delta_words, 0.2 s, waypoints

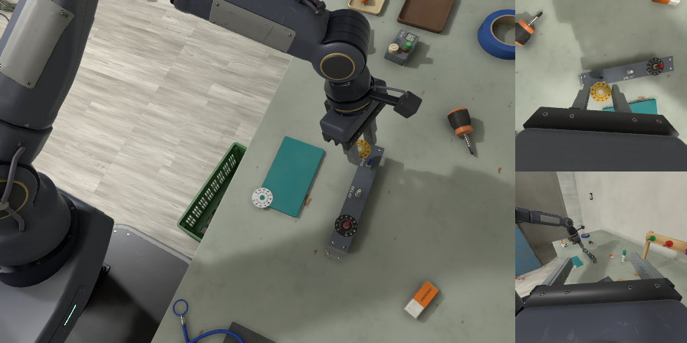R -243 340 -178, 83 15 54, 55 -3 -83, 110. L 127 599 276, 25 94 -21, -64 0 -77, 39. Camera 677, -9 93 37, 100 9 0

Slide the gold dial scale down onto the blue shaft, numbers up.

R right 0 tipaway 0 L right 10 near 10 tipnear 1 ccw 1 tipright 1 close 4
